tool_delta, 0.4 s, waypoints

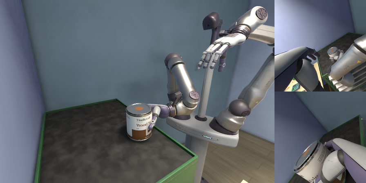R 11 271 474, -63 22 -74, -76 0 65, 104, tips 13 -9 136, 28 113 137, 6 110 137, -17 110 134. L 311 54 529, -21 98 1, 83 18 53, 106, tips 17 20 132, 29 -123 132, 6 -124 133, -18 -124 129. Camera 343, 0 29 96, 100 -1 0

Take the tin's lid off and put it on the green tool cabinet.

R504499499532500493485t508533504i498477503m500489500r500494501 L500500500t500500500i500500501m500500500r500500500
